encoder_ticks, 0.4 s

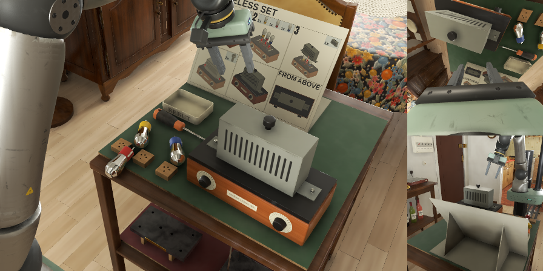R joints 17 17 19 92 -23 59 -5, 591 -70 317, 26 -24 -94, -23 93 -30, 53. Torso joints 495. Camera -85 -407 794, 64 38 -67, 54 -84 3
2246,2236,2268,3096,1786,2718,1986,53,495

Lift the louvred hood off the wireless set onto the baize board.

2444,2221,2286,3168,1992,2593,1907,53,496
